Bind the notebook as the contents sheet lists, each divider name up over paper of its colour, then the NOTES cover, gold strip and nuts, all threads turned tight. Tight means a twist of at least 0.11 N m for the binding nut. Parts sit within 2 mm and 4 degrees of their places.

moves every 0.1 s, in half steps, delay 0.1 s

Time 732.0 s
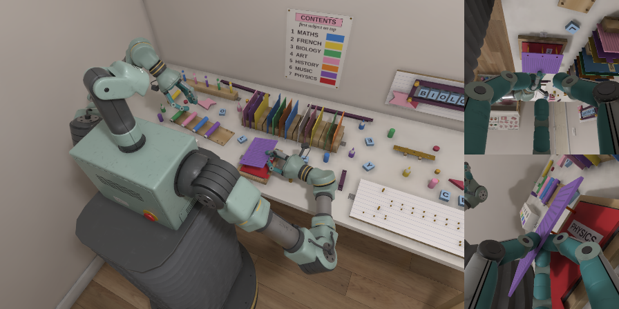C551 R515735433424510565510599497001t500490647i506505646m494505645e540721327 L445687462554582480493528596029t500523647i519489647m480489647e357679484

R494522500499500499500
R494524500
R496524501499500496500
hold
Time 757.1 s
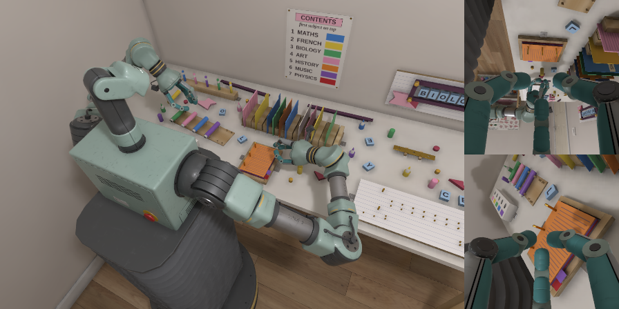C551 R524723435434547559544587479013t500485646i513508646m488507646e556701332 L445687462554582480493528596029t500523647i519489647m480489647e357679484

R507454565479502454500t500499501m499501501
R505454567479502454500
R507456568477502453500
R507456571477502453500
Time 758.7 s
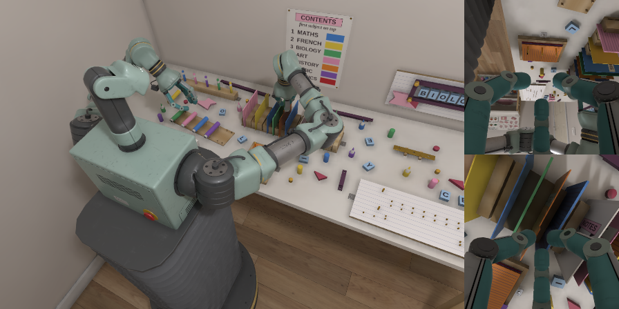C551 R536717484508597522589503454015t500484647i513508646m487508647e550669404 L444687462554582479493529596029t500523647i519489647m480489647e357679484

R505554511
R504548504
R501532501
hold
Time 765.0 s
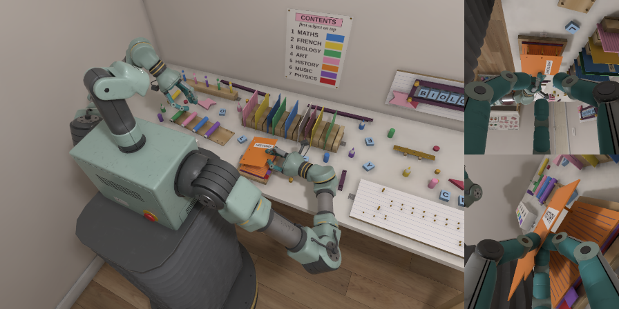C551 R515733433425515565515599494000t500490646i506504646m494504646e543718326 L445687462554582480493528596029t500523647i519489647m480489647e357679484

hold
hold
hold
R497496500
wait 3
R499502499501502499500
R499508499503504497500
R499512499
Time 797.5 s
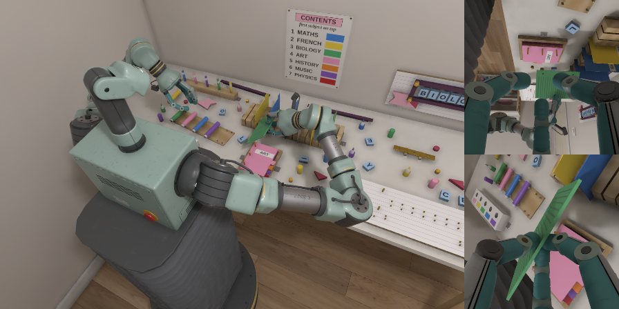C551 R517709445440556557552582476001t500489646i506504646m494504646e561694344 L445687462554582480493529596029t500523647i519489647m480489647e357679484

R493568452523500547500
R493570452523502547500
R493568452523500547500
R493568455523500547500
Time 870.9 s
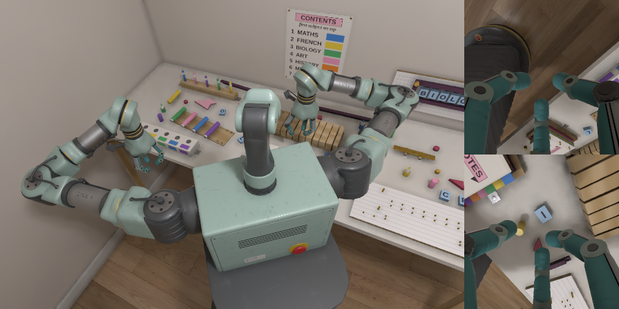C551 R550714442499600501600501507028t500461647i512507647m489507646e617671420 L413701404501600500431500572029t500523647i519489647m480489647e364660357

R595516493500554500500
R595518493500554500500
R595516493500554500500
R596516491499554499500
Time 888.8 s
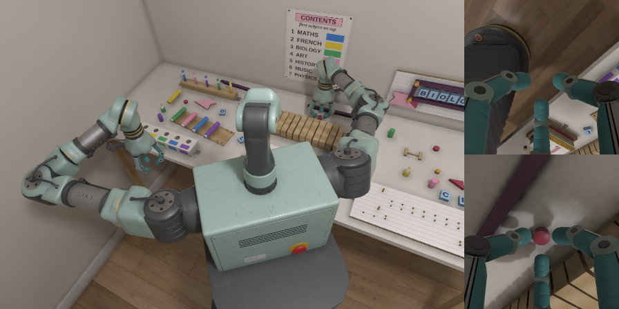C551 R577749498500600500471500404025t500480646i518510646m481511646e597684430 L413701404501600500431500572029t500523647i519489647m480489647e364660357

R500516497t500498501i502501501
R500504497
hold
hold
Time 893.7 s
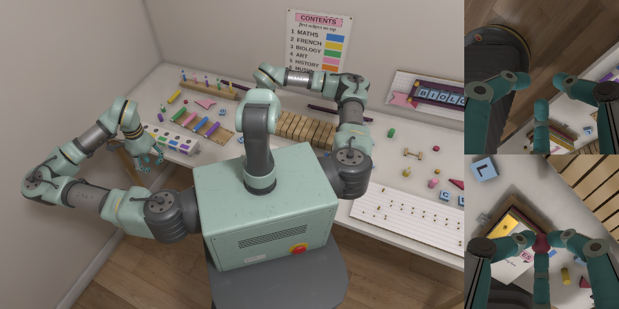C551 R513723460500600500599500486016t500484646i513508646m485508646e580669440 L413701404501600500431500572029t500523647i519489647m480489647e364660357

R437516460499450501500
R446518463499456501500
R461524473500468500500
R478528482
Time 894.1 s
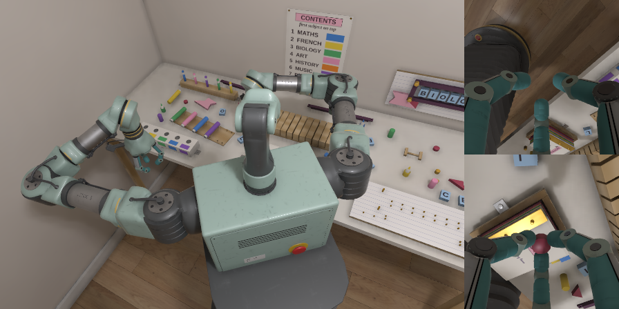C551 R504726455500600500599500510016t500484646i513508646m485508646e573669441 L412701404501600500431500572029t500523647i519489647m480489647e364660357

R492524491501492501500
hold
hold
hold
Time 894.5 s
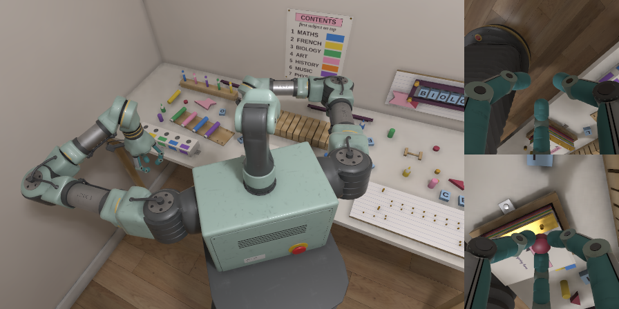C551 R502729454500600500599500514016t500484646i513508646m485508646e572671441 L413701404501600500431500572029t500523647i519489647m480489647e364660357

R501498499500500500500
hold
hold
hold
R501502499
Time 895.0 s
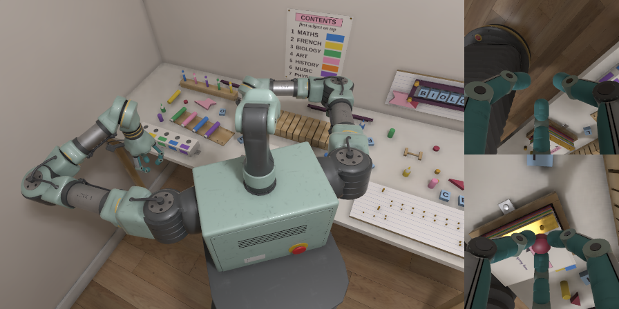C551 R502729454500600500599500514016t500484646i513508646m485508646e572671441 L412701404501600500431500572029t500523647i519489647m480489647e364660357

R501506499
R501510499
R501512499t500511495i485491491m516491491
R501514499
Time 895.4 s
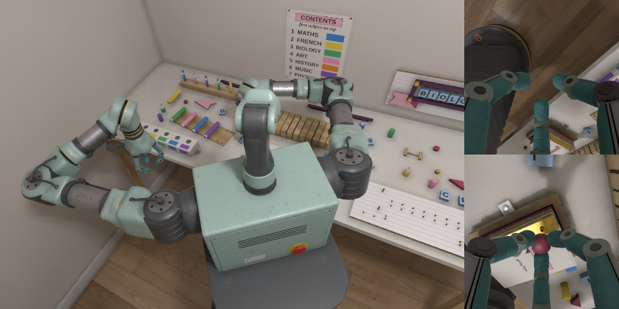C551 R502730454500600500599500514016t500484646i513508646m485508646e572672441 L412701404501600500431500572029t500523647i519489647m480489647e364660357

R503514500
R503516500
R503514500
R501514499
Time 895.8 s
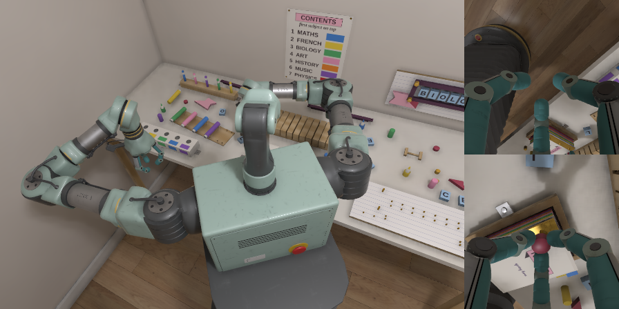C551 R502733454500600500599500514016t500484646i513508646m485508646e571674441 L412701404501600500431500572029t500523647i519489647m480489647e364660357

R501514499
R501512499
R501512499
R501510499
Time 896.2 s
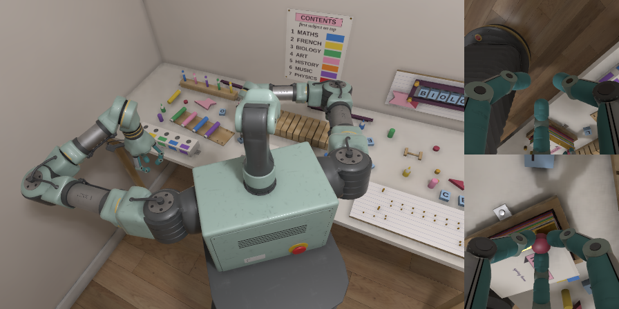C551 R502735455500600500599500514016t500484646i513508646m485508646e571675441 L412701404501600500431500572029t500523647i519489647m480489647e364660357

R501510499
R503510497
R503508497
R501498499
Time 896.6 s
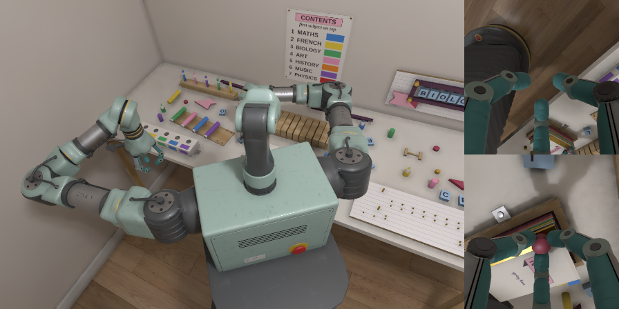C551 R502737455500600500599500514016t500484646i513508646m485508646e571676440 L413701404501600500431500572029t500523647i519489647m480489647e364660357

hold
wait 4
R502498496500504500500
R502498496500516500500
R502498496500534500500
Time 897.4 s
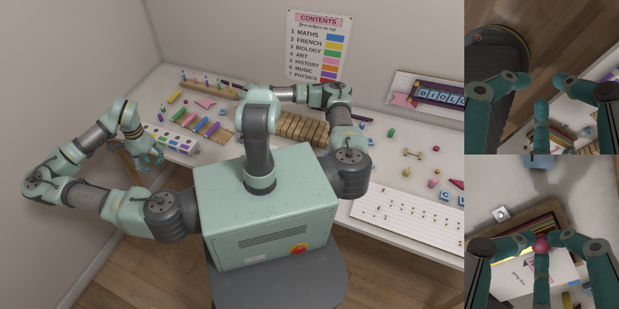C551 R502737455500600500599500513016t500484646i513508646m485509646e571676440 L413701404501600500431500572029t500523647i519489647m480489647e364660357

R503500497500564500500
R503500497501592501500
R503500497501612501500t499511495i484493491
R503500497500620500500
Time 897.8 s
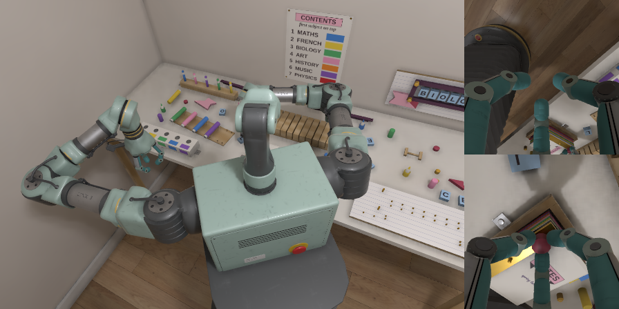C551 R502737455500600500598500480016t500484646i514507646m486509646e571679440 L413701404501600500431500572029t500523647i519489647m480489647e364660357

R503500497500624500500
R502500496500624500500
R502500496500626500500
R502500496500626500500
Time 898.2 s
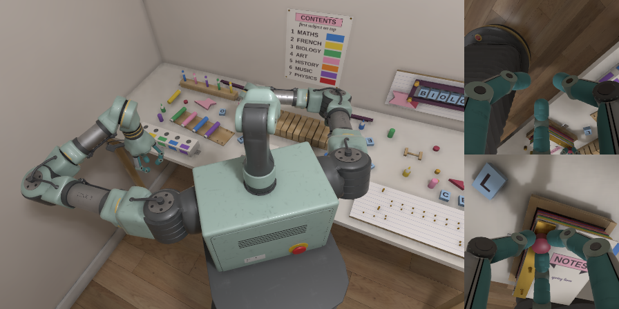C551 R502737455500600500566501425016t500484646i513507646m486509646e571684438 L412701404501600500431500572029t500523647i519489647m480489647e364660357

R502500496500626500500
R502500496500624500500
R502500496500624500500
R502500496500624500500
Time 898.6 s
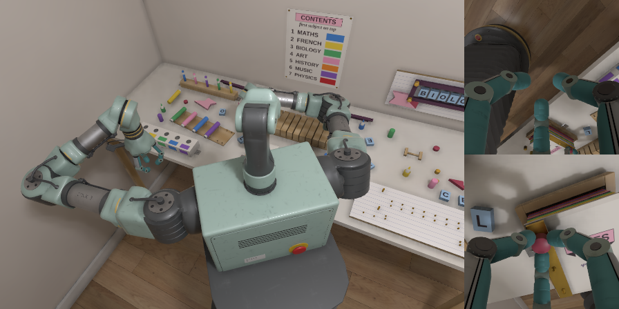C551 R502737454500600500506500400016t500484646i513507646m486509646e570689437 L413701404501600500431500572029t500523647i519489647m480489647e364660357

R500500497500626500500
R500500497500626500500
R500500497500626500500
R500500497500624500500
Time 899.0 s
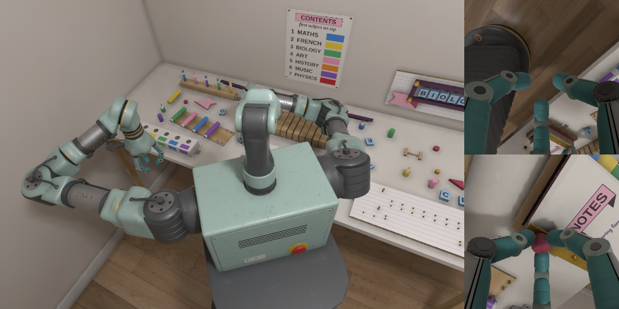C551 R502737454500600500444500417016t500484646i513507646m486509646e568694435 L413701404501600500431500572029t500523647i519489647m480489647e364660357

R500500497500624500500
R500500497500624500500
R500500497500626500500
R500500497500626500500t499512494i484494491m515490491
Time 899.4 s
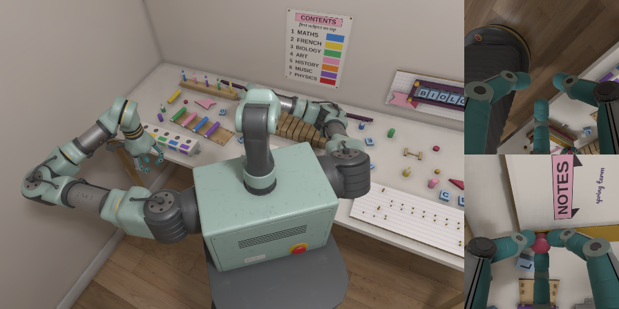C551 R502737454500600500405500468016t500484646i513507646m485508646e568695435 L413701404501600500431500572029t500523647i519489647m480489647e364660357

R500500497500626500500
R501500499500606500500
R501500499500570500500
hold
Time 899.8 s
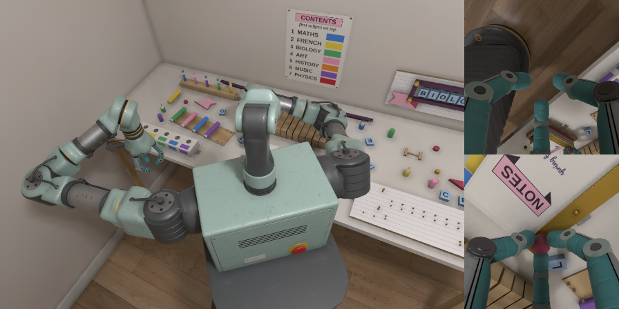C551 R502737454500600500405500530016t500484646i512508646m485508646e568695435 L413701404501600500431500572029t500523647i519489647m480489647e364660357

hold
hold
hold
hold
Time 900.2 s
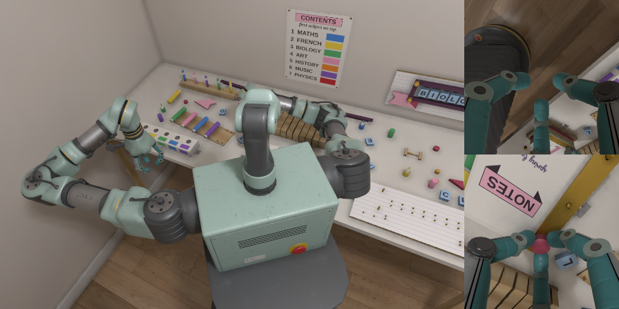C551 R502737454500600500408500539016t500484646i512508646m485508646e568695435 L412701404501600500431500572029t500523647i519489647m480489647e364660357

R504496499500494500500t500506497i492497496m508495496e504490504
R504492502500482500500t500501500i499500500m501500500e508478509
R504492502500444500500t500499500i501501500m499501500e515448519
R504492502500404500500t500497500i502501500m498501500e518418527
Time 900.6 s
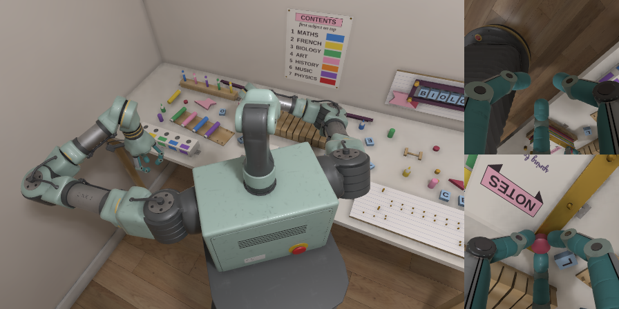C551 R502737454500600500405500531019t500482647i514509646m483509646e569692436 L412701404501600500431500572029t500523647i519489647m480489647e364660357

R504494502500374503500t500496499i503501499m497502499e520408527
R504496499499360501500m498501500
R504496499499354501500
R503496497499352501500
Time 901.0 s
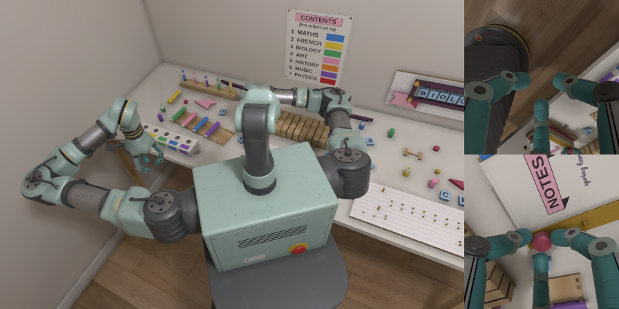C551 R502736455500600500407500464025t500479646i516510645m481510646e571679440 L412701404501600500431500572029t500523647i519489647m480489647e364660357

R503496497500350500500i502501500
R503498497500350500500t500499501i502501501m500501500
R503498500500350500500i502501501
R503498500500350500500
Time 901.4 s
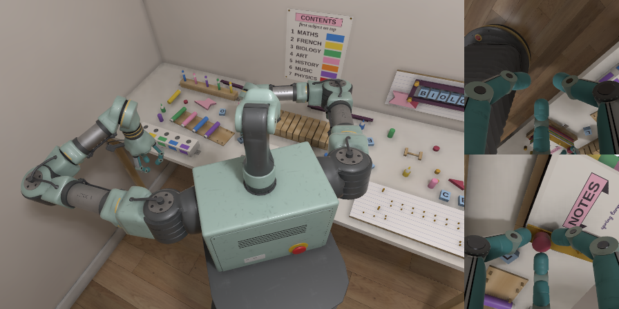C551 R502736454500600500460500408027t500478646i518511646m481511646e571672441 L412701404501600500431500572029t500523647i519489647m480489647e364660357

R503496500499350501500m499501500
R503496497499350501500i501500500
R503496497499350501500
R503498497500350500500e494478503
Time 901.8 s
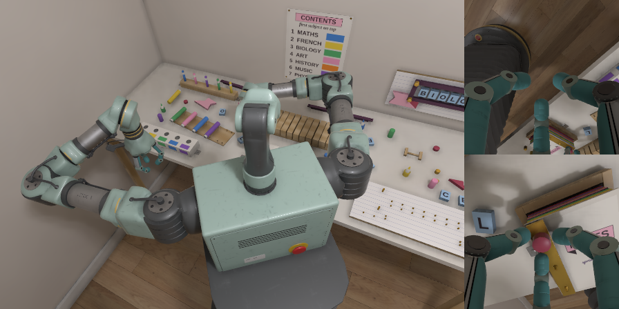C551 R502736455500600500537500407029t500478647i519511646m480511646e571666442 L412701404501600500431500572029t500523647i519489647m480489647e364660357

R501498499501350501500
R501498499501350501500
R501498499500348500500
R503498497500348500500
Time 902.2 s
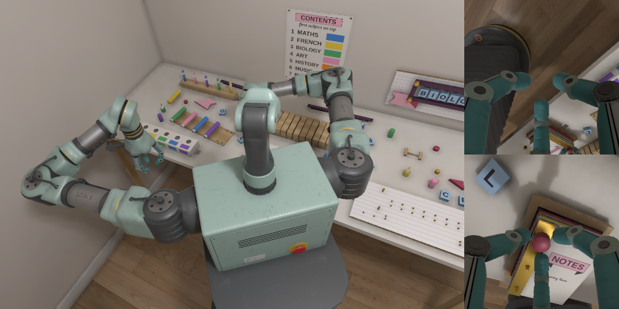C551 R502736455500600500592500461029t500478647i519511646m480511646e570662442 L412701404501600500431500572029t500523647i519489647m480489647e364660357

R501496499500348500500
R501496499500350500500
R501496499500350500500
R504498499500350500500
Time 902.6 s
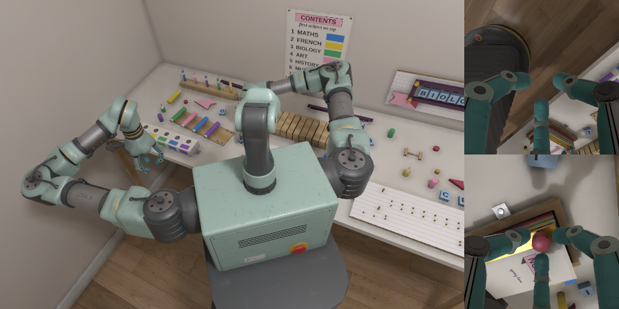C551 R502736455500600500593500538029t500478647i519511646m480511646e569657443 L412701404501600500431500572029t500523647i519489647m480489647e364660357

R504498499499350501500
R504498499499350501500
R501498499500350500500
R501498499500354500500
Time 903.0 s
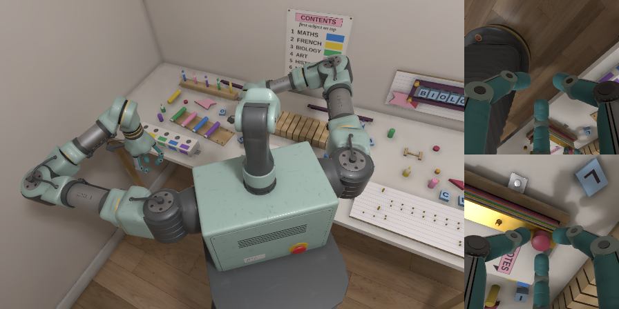C551 R502736455500600500538500592029t500478647i519511646m480511646e568652443 L412701404501600500431500572029t500523647i519489647m480489647e364660357

R501500499500378500500
R503502497500408500500
R501500499500444500500
R503500497500470500500
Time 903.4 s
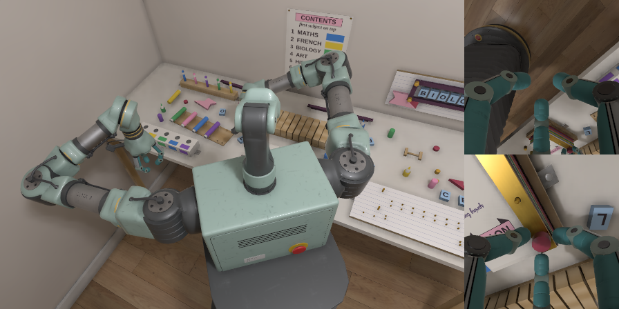C551 R502737455500600500484500599029t500478647i519511646m480511646e566650443 L412701404501600500431500572029t500523647i519489647m480489647e364660357

hold
hold
hold
hold
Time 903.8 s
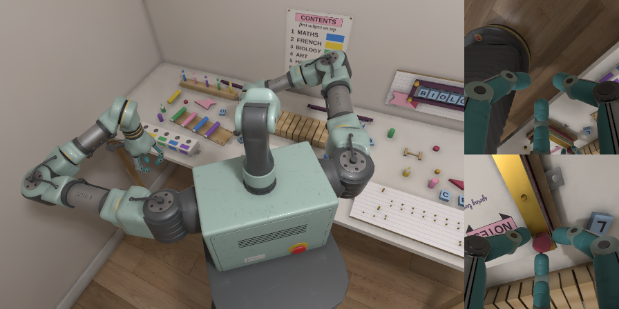C551 R502737455500600500478500598029t500478647i519511646m480511646e566649443 L412701404501600500431500572029t500523647i519489647m480489647e364660357

hold
hold
R503498500
hold
hold
R504498499
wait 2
Rt500505500i496498500m504498500
hold
Rt500505500i496498500
Rt500505500i496498500m504498500
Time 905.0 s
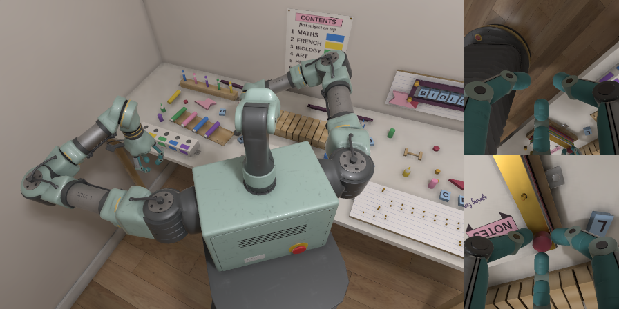C551 R502737455500600500478500598022t500481647i517510647m483510646e566649443 L412701404501600500431500572029t500523647i519489647m480489647e364660357

Rt500499500i501500500m504498500
Rt500499500
Rt500499499m504497500
Rt500504499i496497499m502498499
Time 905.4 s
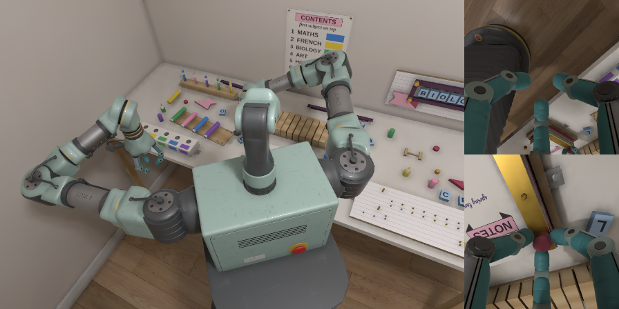C551 R503737455500600500478500598019t500481647i517510647m487508647e566649443 L413701404501600500431500572029t500523647i519489647m480489647e364660357

Rt500507497i493496497m504497497
Rt500506498m503498497
R501496499500508500500m504498497
R501496499500522500500
R501496499500552500500
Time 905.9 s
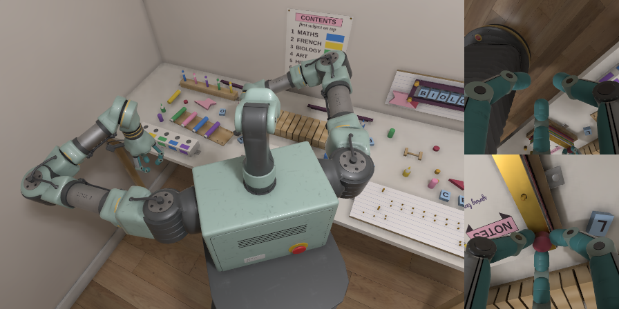C551 R502737455500600500481500598018t500483647i516509646m487508646e566650443 L412701404501600500431500572029t500523647i519489647m480489647e364660357

R501496499501588501500m504497498
R501496499501618501500
R501496499500636500500
R501498499500644500500
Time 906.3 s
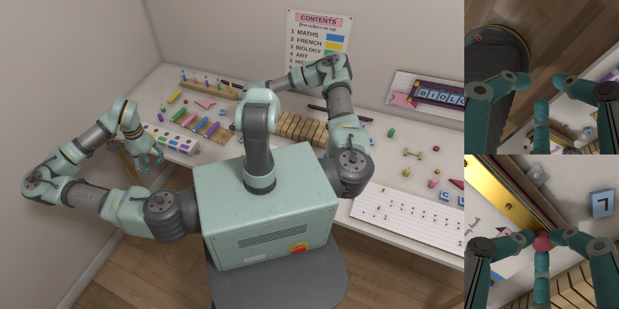C551 R502737455500600500532500595018t500482647i516509646m487508646e567652443 L413701404501600500431500572029t500523647i519489647m480489647e364660357

R501498499500648500500e508534500
R501496499500648500500
R501496499500648500500t500506498
R501496499500648500500i494497498m505497498
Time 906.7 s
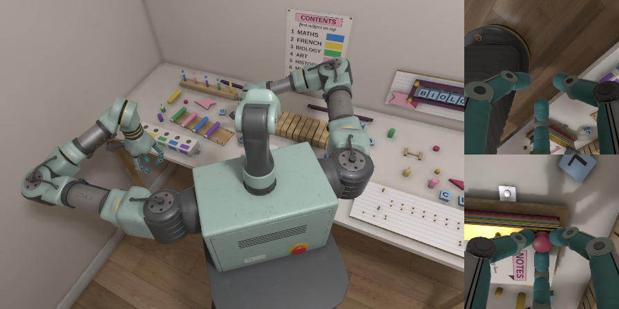C551 R502737454500600500589501545018t500483647i516509646m487508646e569657443 L412701404501600500431500572029t500523647i519489647m480489647e364660357

R503498500501650499500i495498498m504497498
R503498500501650499500t500505498
R504498499501650499500t500506498i494497498m505496498
R504498499500650500500t500507497i494496497m506496497
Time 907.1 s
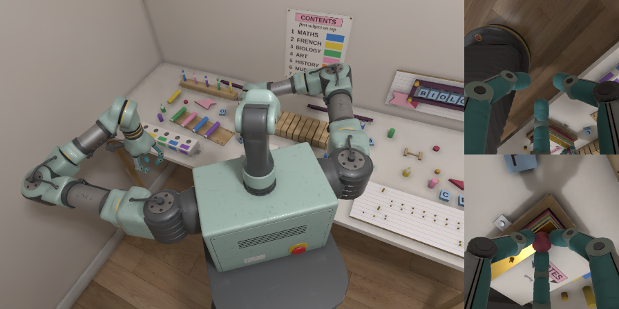C551 R502737455500600500595500469018t500483647i515510646m486508646e570661442 L412701404501600500431500572029t500523647i519489647m480489647e364660357

R504498499500648500500i493496497m507496497
R504498499500648500500
R504498499500648500500e506544495
R504498499500650500500
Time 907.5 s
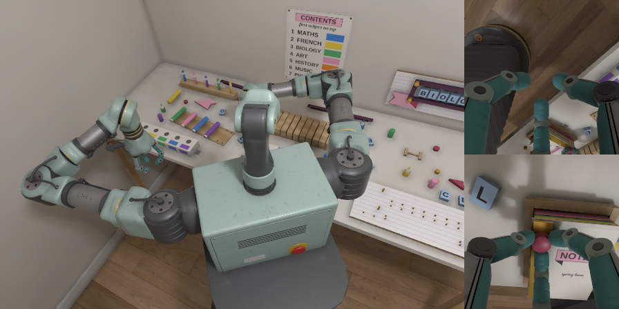C551 R502737455499600500546500411017t500483647i514510646m486508646e571667442 L412701404501600500431500572029t500523647i519489647m480489647e364660357

R506498497500650500500
R504498496500650500500
R504498496499650499500
R504498496499648499500
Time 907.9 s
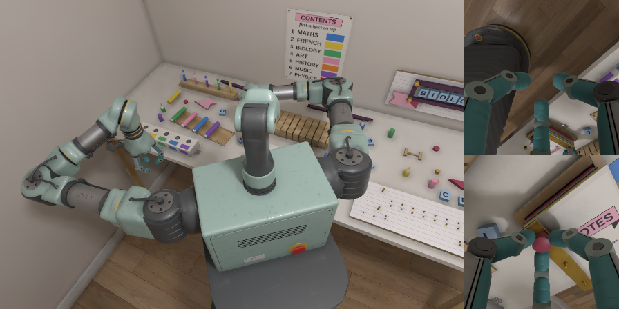C551 R502737455499600500470500405017t500483647i514509646m486508647e572673441 L412701404501600500431500572029t500523647i519489647m480489647e364660357

R503498497499648499500
R503496497500648500500t499506497i495497497m506496497
R503498497500650500500t499507497i494496497m507495496
R503498497500650500500t499505498i495497498m506495497
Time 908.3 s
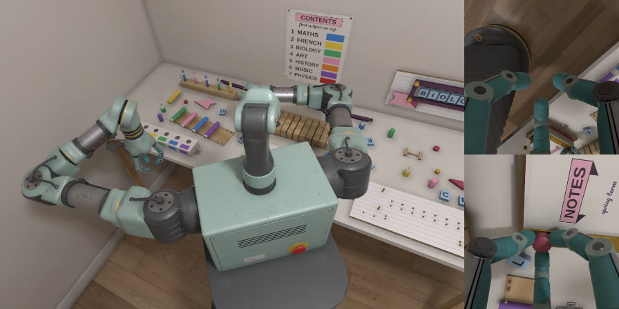C551 R502737455499600500412499453017t500483646i515510646m486509647e572679440 L412701404501600500431500572029t500523647i519489647m480489647e364660357

R502496496500650500500i496497498m505496498
R502496496500648500500i496498498m504496498
R502498496500648500500m505495497
R502498496500624500500m506495497e486542488
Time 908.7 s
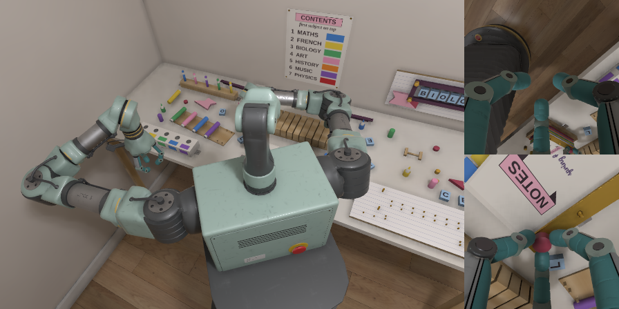C551 R502737455499600500404499529018t500483647i515510646m486509647e571686438 L413701404501600500431500572029t500523647i519489647m480489647e364660357

R502496496500584500500
hold
Ri494497497m507495496
Ri495497498
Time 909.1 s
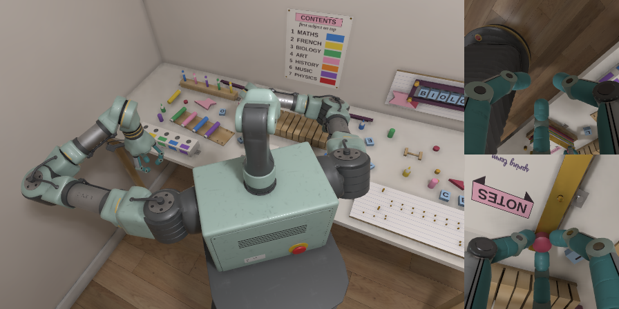C551 R502737455500600500421499561018t500483647i515510646m486509647e570690437 L412701404501600500431500572029t500523647i519489647m480489647e364660357

Rm505496497
hold
R501496499500496500500t500502499i497499499m502498499
R501494499500492500500t500499500i500500499m501500500
R501494499500466500500t500498500i501501500m499501500
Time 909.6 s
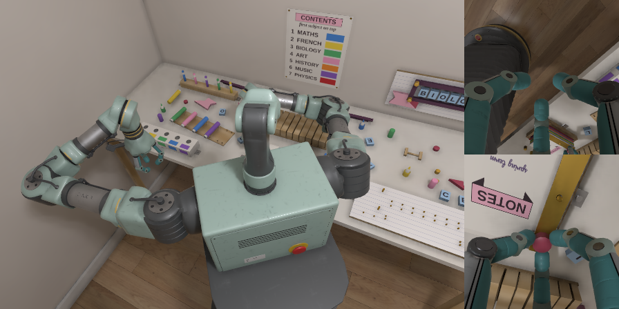C551 R502737455500600500420500561019t500483647i515510647m486509647e570689437 L413701404501600500431500572029t500523647i519489647m480489647e364660357

R501494499500426500500t500497500i503501500m498501500
R504496499500388500500t500497500i504502500m497502500
R503496500500364500500t500497500i503501500
R504498499500356500500m497501500
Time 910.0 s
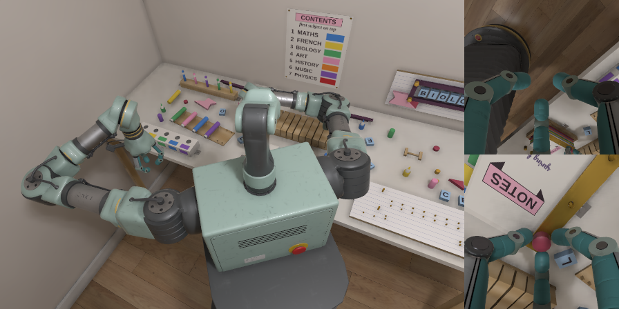C551 R502736455500600500402500518026t500479647i518512646m483511647e571685438 L412701404501600500431500572029t500523647i519489647m480489647e364660357

R501496499499352501500t500498500
R501496499499350501500t500499500
R501496499500350500500
R503498497500350500500
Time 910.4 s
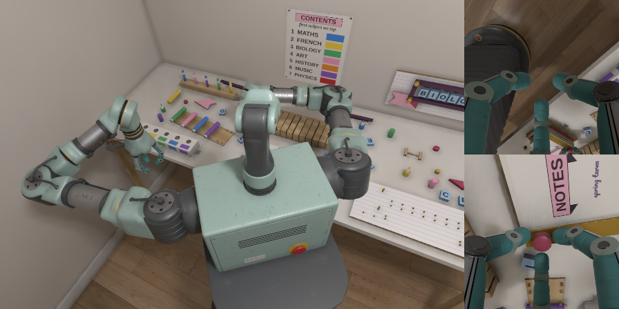C551 R502736455500600500417500444028t500477647i519512646m481511647e571678440 L412701404501600500431500572029t500523647i519489647m480489647e364660357

R504498499500350500500
R504498499500350500500
R503498500500350500500
R501498499499350501500
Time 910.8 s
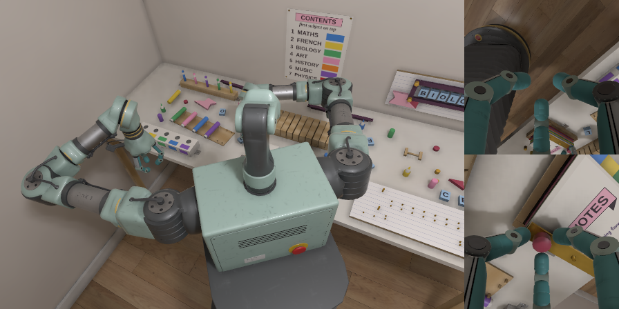C551 R502736455500600500482500402028t500477647i519512646m481511647e571671441 L412701404501600500431500572029t500523647i519489647m480489647e364660357

R501496499499350501500
R501496499499350501500
R503496497501350501500
R503498497501350501500e494474503
